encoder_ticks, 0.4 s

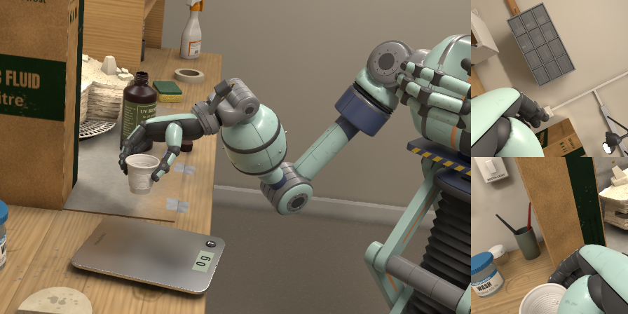R joints 24 18 7 121 0 -89 80, 602 -366 104, 71 29 -64, 37 -93 0, 44, tips 15 15 124, 21 74 125, 4 74 125, -12 69 122. L joints 52 39 -20 123 85 -43 96, 475 61 397, -20 -97 17, -98 20 4, 96, tips 15 12 123, 21 -106 124, 4 -106 125, -13 -107 122. Torso joints 341. Camera 1258 432 589, -69 -61 -39, -70 70 13
2318,2254,2127,3429,2047,1033,2954,44,15,15,124,21,74,125,4,74,125,-12,69,122,2634,2489,1818,3452,3021,1557,3136,96,15,12,123,21,-106,124,4,-106,125,-13,-107,122,341

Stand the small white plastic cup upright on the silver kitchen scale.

2357,2227,2063,3333,2143,1134,2877,29,15,20,124,21,72,125,4,72,125,-12,69,122,2635,2489,1818,3452,3020,1557,3136,96,15,12,123,21,-106,124,4,-106,125,-13,-107,122,341
